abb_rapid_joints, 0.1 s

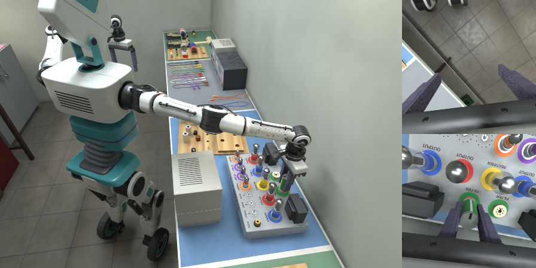R joints 71 103 -98 36 115 -78 -14, 89 -832 108, 0 0 -100, 83 56 0, 32. L joints 113 36 -98 92 -71 95 -125, 479 177 283, 0 0 -100, 0 100 0, 128. Torso joints 362. Base. Camera -626 -763 916, 71 29 -64, 38 -93 -1
T_ROB_R: MoveAbsJ [70.5,102.7,-98.2,35.9,115.1,-77.7,-13.7], vmax, fine, tool0;
T_ROB_R: g_MoveTo 32.0;
T_ROB_L: MoveAbsJ [113.4,36.3,-98.4,91.5,-71.2,95.1,-125.3], vmax, fine, tool0;
T_ROB_L: g_MoveTo 128.0;
Set_torso [362.4];
Set_base [0.0,0.0,0.0];

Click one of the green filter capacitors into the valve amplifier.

T_ROB_R: MoveAbsJ [71.0,102.1,-99.7,35.2,116.1,-77.5,-14.2], vmax, fine, tool0;
T_ROB_R: g_MoveTo 0.0;
T_ROB_L: MoveAbsJ [113.4,36.3,-98.4,91.4,-71.2,95.2,-125.3], vmax, fine, tool0;
